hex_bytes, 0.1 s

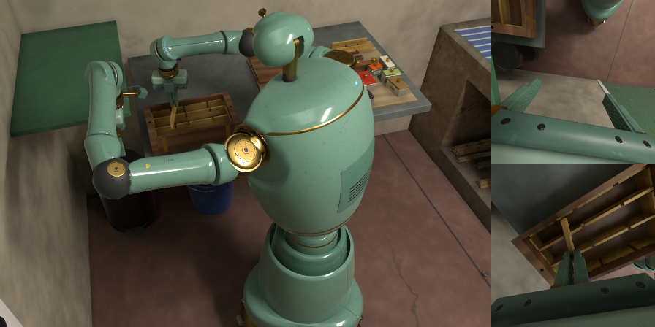R -262 1002 1257, 1 100 -1, 100 -1 -1, 5. L -368 896 970, 0 100 0, 18 0 -98, 110. Base. Camera 1124, -1 72 69, 100 2 0

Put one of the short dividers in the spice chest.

8007FD805800800800FFF800800800800800800000800800800
